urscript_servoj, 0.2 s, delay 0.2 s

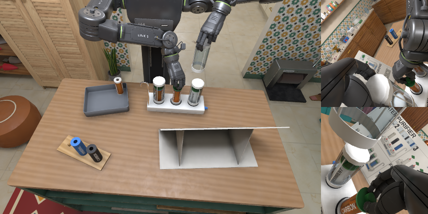R joints 96 5 -104 108 54 -68 85, 424 136 159, 0 0 -100, 87 50 0, 15, tips 13 24 104, 20 53 105, 5 50 105, -8 34 56, -18 33 50. L joints 149 76 -119 133 103 -68 26, 387 219 353, 0 -1 -100, -85 53 0, 49, tips 13 -6 104, 19 -68 105, 6 -68 105, -8 -36 47, -18 -35 43. Torso joints 741. Base. Camera 1012 85 775, -59 -3 -80, -6 100 2
servoj([1.6794, 0.0790, -1.8091, 1.8863, 0.9350, -1.1897, 1.4829]) # right
rq_move(208) # right
set_thumb([0.013, 0.024, 0.104]) # right
set_index([0.020, 0.053, 0.105]) # right
set_middle([0.005, 0.050, 0.105]) # right
set_ring([-0.008, 0.034, 0.056]) # right
set_little([-0.018, 0.033, 0.050]) # right
servoj([2.6008, 1.3280, -2.0846, 2.3287, 1.8011, -1.1834, 0.4609]) # left
rq_move(99) # left
set_thumb([0.013, -0.006, 0.104]) # left
set_index([0.019, -0.068, 0.105]) # left
set_middle([0.006, -0.068, 0.105]) # left
set_ring([-0.008, -0.036, 0.047]) # left
set_little([-0.018, -0.035, 0.043]) # left
set_torso([0.741])
set_base([0.000, 0.000, 0.0000])

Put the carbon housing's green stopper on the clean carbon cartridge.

rq_move(255) # right
set_index([0.020, 0.047, 0.105]) # right
set_middle([0.005, 0.048, 0.105]) # right
rq_move(145) # left
set_thumb([0.016, -0.039, 0.097]) # left
set_index([0.018, -0.051, 0.102]) # left
set_middle([0.005, -0.051, 0.101]) # left
set_ring([-0.008, -0.036, 0.046]) # left
set_base([0.000, 0.000, 0.0003])
